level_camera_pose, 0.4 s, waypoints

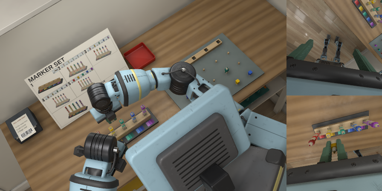R -296 1285 572, 1 100 0, 83 -1 56, 15. L -221 1058 300, 0 100 0, 44 0 90, 110. Base. Camera 1481, -11 88 46, 99 13 0
R426821393501600500583499556015 L445765325500600500544500590110 B500500500

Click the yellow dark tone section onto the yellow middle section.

R422829391500600501583500556000
